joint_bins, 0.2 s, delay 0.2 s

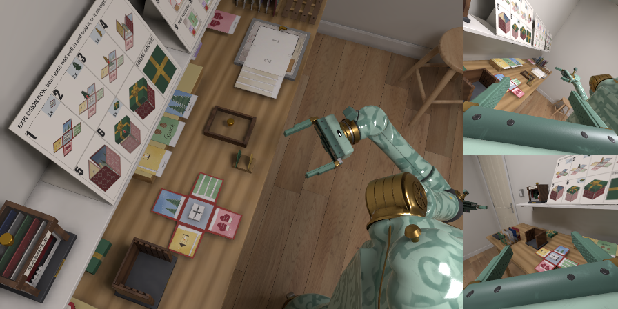R joints -39 12 72 136 -76 79 -90, 248 -400 1094, 88 48 -7, 48 -87 13, 110. L joints 28 30 -5 124 -97 84 -41, 403 101 1151, 7 -100 -7, -93 -9 36, 110. Torso joints 336. Base. Camera 391 136 2077, 2 -47 -88, -100 -8 2

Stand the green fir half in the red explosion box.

128 127 128 129 128 128 129 255 127 128 129 128 129 128 127 255 128 130 91 109
